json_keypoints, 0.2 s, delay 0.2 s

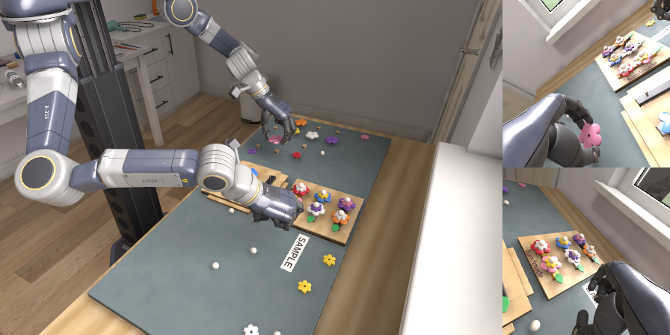R 582 -135 68, -8 17 -98, 85 52 2, 20, tips 17 23 106, 17 71 108, 6 44 74, -10 40 66, -22 39 59. L 448 147 99, 1 0 -100, -100 -8 -1, 34, tips 15 -22 124, 24 -70 125, 6 -71 125, -10 -41 57, -22 -41 52. Base. Camera 798 -617 614, -40 69 -60, 88 48 -3
{"right": {"points": [591.3, -155.8, 186.4, 565.3, -145.6, 68.0, 599.2, -125.0, 69.0], "thumb": [17.1, 22.8, 106.2], "index": [16.8, 71.2, 107.5], "middle": [6.3, 43.8, 74.5], "ring": [-9.6, 40.2, 66.2], "little": [-21.6, 39.2, 59.2]}, "left": {"points": [446.9, 146.5, 219.4, 421.0, 145.0, 99.2, 474.7, 149.2, 99.7], "thumb": [15.0, -21.6, 124.4], "index": [24.2, -70.3, 125.0], "middle": [5.8, -70.6, 125.2], "ring": [-9.7, -41.2, 57.3], "little": [-21.5, -40.9, 52.2]}, "base": [0.0, 0.0, 0.000]}

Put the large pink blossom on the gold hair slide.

{"right": {"points": [654.4, -222.1, 182.7, 630.3, -209.3, 64.1, 667.5, -194.1, 65.0], "thumb": [17.1, 22.7, 106.2], "index": [16.8, 71.7, 107.4], "middle": [6.4, 43.8, 74.6], "ring": [-9.7, 40.2, 66.4], "little": [-21.4, 39.2, 59.3]}, "left": {"points": [405.6, 62.7, 232.0, 387.4, 59.9, 111.9, 425.8, 66.7, 112.2], "thumb": [15.3, -29.8, 123.2], "index": [23.6, -66.1, 124.2], "middle": [5.9, -67.4, 124.1], "ring": [-10.6, -42.8, 55.8], "little": [-21.7, -41.6, 50.6]}, "base": [0.1, 0.0, 0.000]}
